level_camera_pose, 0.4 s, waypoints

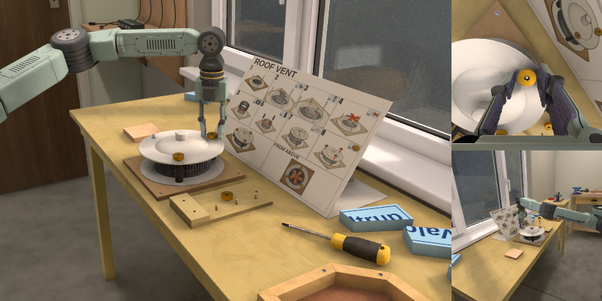R -33 467 1200, 0 100 0, 99 0 -15, 36. Base. Camera 568, 0 40 92, 100 -1 0
R492617550500600500599500485036 B500500500

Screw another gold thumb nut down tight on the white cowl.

R492617550500600500576500565036
